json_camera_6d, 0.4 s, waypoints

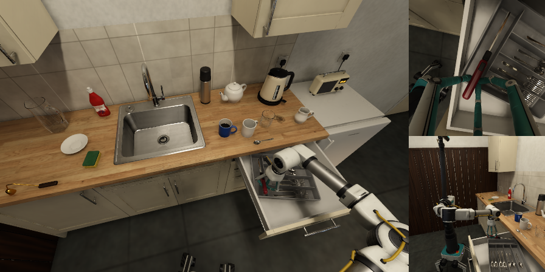R 331 267 933, 1 59 81, 100 6 -6, 12, tips 0 -20 199, 5 6 197, -5 7 196. Base. Head 11 52. Camera 1768, -1 -62 -79
{"arm": {"position": [0.331, 0.267, 0.933], "rotation": [0.086, -0.805, 0.587, 0.996, 0.064, -0.058], "gripper": 0.012, "thumb": [0.000, -0.020, 0.199], "index": [0.005, 0.006, 0.197], "middle": [-0.005, 0.007, 0.196]}, "base": [0.000, 0.000, 0.000], "head": [0.200, 0.901]}

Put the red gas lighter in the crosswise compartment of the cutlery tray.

{"arm": {"position": [0.332, 0.273, 0.991], "rotation": [0.086, -0.846, 0.527, 0.996, 0.066, -0.057], "gripper": 0.012, "thumb": [0.000, 0.009, 0.188], "index": [0.000, -0.015, 0.190], "middle": [0.001, -0.014, 0.189]}, "base": [0.000, 0.000, 0.000], "head": [0.200, 0.901]}
